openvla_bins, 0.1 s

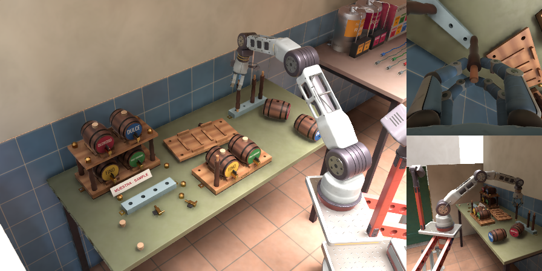R 163 -254 2106, -18 75 63, -10 63 -77, 16, tips 19 -16 145, 18 16 145, -18 5 141, -18 -5 141. Base. Camera 1329, 0 -78 -63

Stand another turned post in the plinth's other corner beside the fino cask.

119 137 115 128 128 128 2 128 128 128 128 128 128 128 128 128 128 128 128 128 128 128
